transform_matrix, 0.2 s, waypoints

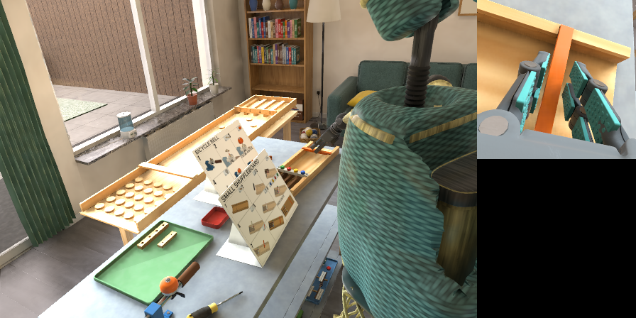R 965 -468 64, 58 28 -77, 43 -90 0, 29. Base. Camera -473 705 928, 81 -39 -44, -47 -88 -8
matrix: 0.692 0.433 0.578 0.965 0.333 -0.902 0.277 -0.468 0.641 0.001 -0.767 0.064; gripper: 0.029
base: 0.000 0.000 0.000

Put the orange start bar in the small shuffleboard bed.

matrix: 0.691 0.433 0.580 0.956 0.333 -0.902 0.276 -0.466 0.642 0.002 -0.767 0.078; gripper: 0.069
